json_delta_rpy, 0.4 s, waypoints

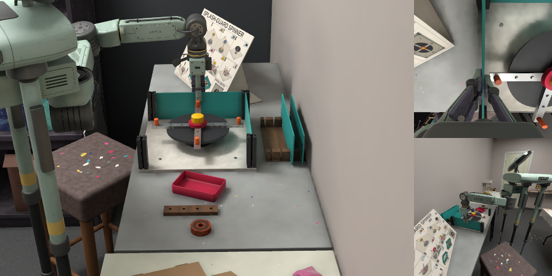R 713 178 86, 1 0 -100, -50 -87 0, 3. Base. Camera -167 -1439 908, 43 77 -47, 87 -50 -2

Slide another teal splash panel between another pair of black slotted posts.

{"arm": {"position": {"x": 0.0, "y": -0.1, "z": -1.0}, "grip": 0.15}, "base": {"forward": 0.1, "left": 0.0, "turn_left": 0.0}}
